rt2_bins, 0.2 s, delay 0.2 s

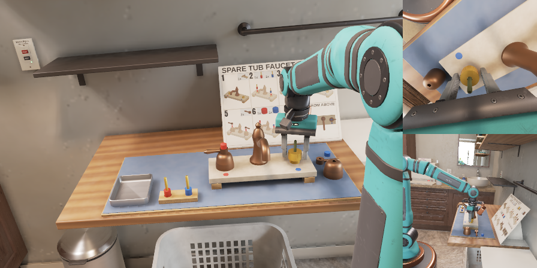R 571 -63 838, 0 0 -100, 46 89 0, 48. Camera -289 292 1364, 90 -8 -44, -14 -99 -9

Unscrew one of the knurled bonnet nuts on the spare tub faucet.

0 128 128 128 128 128 49 143
